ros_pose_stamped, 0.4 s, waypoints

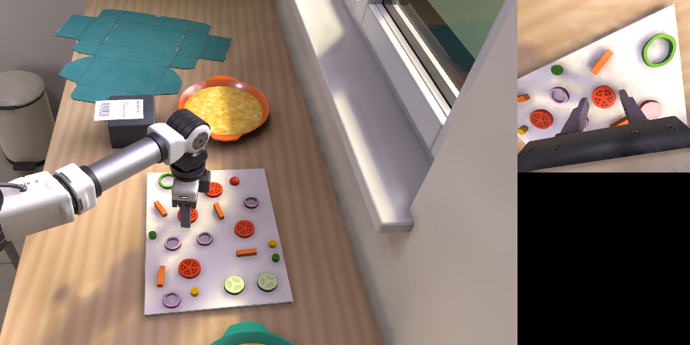R 716 -46 31, -1 0 -100, 1 100 0, 55. Base. Camera 802 -685 815, 6 70 -71, 100 1 10
pose: {position: {x: 0.7161, y: -0.0459, z: 0.0308}, orientation: {x: -0.003, y: -1.000, z: 0.002, w: 0.005}}
gripper: {position: 0.0551}
base: {forward: 0.0000, left: 0.0000, turn_left: 0.000}

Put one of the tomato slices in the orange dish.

pose: {position: {x: 0.7161, y: -0.0459, z: 0.0208}, orientation: {x: 0.000, y: -1.000, z: 0.000, w: 0.000}}
